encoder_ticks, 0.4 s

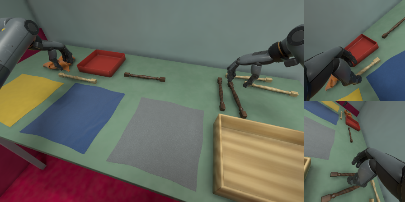R joints 36 66 -12 98 90 -81 -20, 601 -320 144, -1 1 -100, 67 75 0, 42, tips 17 18 124, 26 76 125, 6 76 125, -15 76 121. L joints 51 61 -23 66 76 -69 -13, 711 451 132, 5 -4 -100, -95 29 -6, 42, tips 17 -17 124, 26 -76 125, 6 -76 124, -15 -77 121. Torso joints 536. Base. Head 3 46. Camera 131 4 493, 70 3 -72, 5 -100 0
2458,2797,1915,3168,3067,1124,1816,42,17,18,124,26,76,125,6,76,125,-15,76,121,2627,2747,1790,2800,2914,1264,1901,42,17,-17,124,26,-76,125,6,-76,124,-15,-77,121,536,0,0,2048,2080,2568

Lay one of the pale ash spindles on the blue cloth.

2571,2706,1846,2971,3098,1060,1571,42,17,17,124,26,75,125,6,76,125,-16,76,121,2681,2683,1758,2678,2885,1310,1864,42,17,-17,124,26,-75,124,6,-77,125,-16,-77,121,536,0,0,2048,2081,2568
